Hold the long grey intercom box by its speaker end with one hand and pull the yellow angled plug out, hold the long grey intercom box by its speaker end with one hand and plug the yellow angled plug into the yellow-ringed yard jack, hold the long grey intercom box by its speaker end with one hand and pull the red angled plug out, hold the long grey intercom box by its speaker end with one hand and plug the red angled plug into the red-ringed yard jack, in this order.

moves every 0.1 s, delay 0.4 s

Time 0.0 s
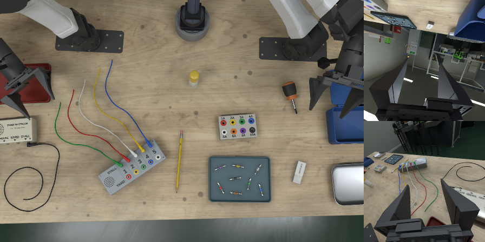C581 R404719290558528423419506442075 L581719287471535411596512474075

hold
R503495497500497502500
R509487493499493505500
R515483486499488508500
R521485481499483511500
R525491478499480513500
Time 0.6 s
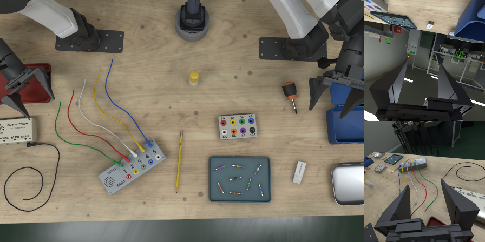C581 R404719290558528423419506441075 L581719287471535411596512474075

R527497477499478514500
R527501476498478515500
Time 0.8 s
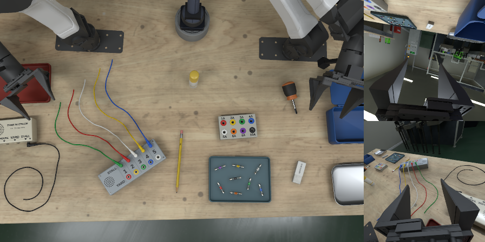C581 R406716289561530426423502437075 L581719287471535411596512474075

R527504475498478515500
R526508475498479515500
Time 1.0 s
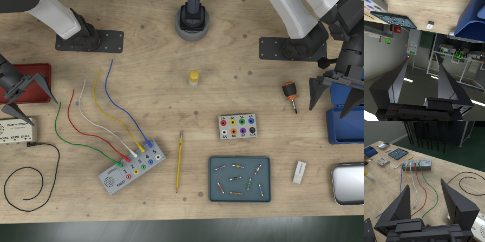C581 R410714285567534434431496428075 L581719287471535411596512474075

R527510476498479515500
R526510476498479515500
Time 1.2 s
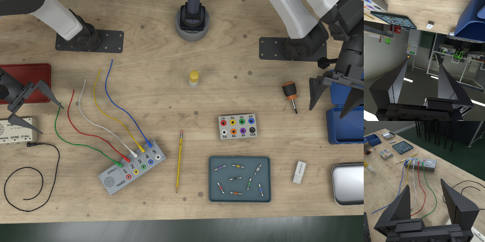C581 R415714281573540444443490419075 L581719287471535411596512474075

R525511477499479514500
R524512476499479515500
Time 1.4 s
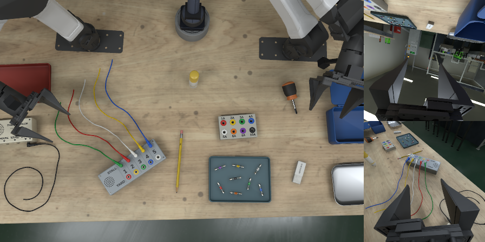C581 R420714276576547454456484411075 L581719287471535411596512474075

R524512477499479515500
R523513476498479515500
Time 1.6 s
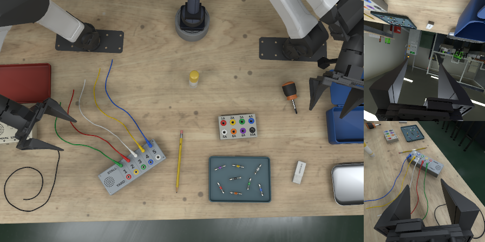C581 R425716272577553464472478407075 L581719287471535411596512474075

R522515474498479515500
R522516475499479515500
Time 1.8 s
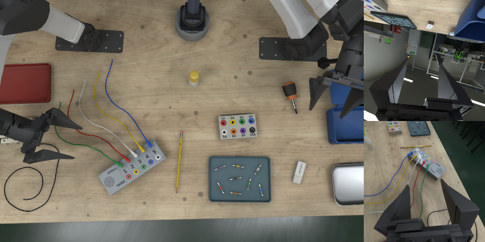C581 R430718268576560475487476404075 L581719287471535411596512474075

R523517477499479515500
R522518480499480513500
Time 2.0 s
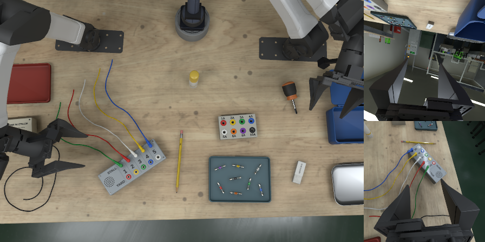C581 R435720264572567485504474403075 L581719287471535411596512474075

R519521483499482512500
R514520487499485510500
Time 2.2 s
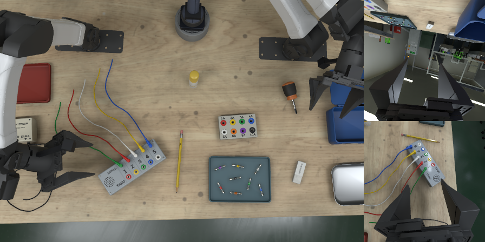C581 R439723259567574494520474405075 L581719287471535411596512474075

R510518489499489508500
R506513492499493505500
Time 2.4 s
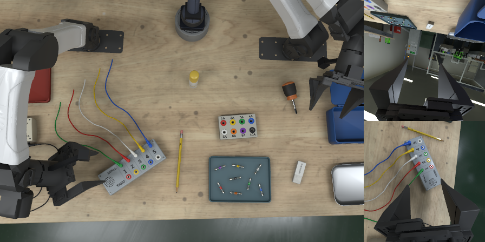C581 R443726255560580502535476409075 L581719287471535411596512474075

hold
R501503499
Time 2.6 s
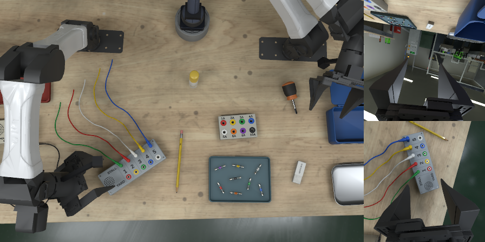C581 R446730252554584508546479414075 L581719287471535411596512474075

hold
L500500500500500500490
